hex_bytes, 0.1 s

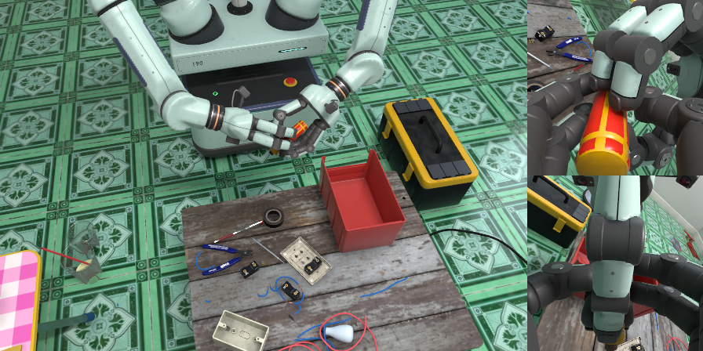R 59 760 703, 93 37 2, 24 -55 -80, 23, tips 0 -24 158, 15 20 161, -15 23 161. L 32 773 691, -73 45 -51, -64 -71 30, 7, tips 0 16 176, 15 -19 178, -15 -8 177. Camera 999, -1 79 61, 100 1 0

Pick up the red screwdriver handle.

800800800800800800CD08007D680280082B8008008247FD800800800800800800FFF800800800800800800800800800
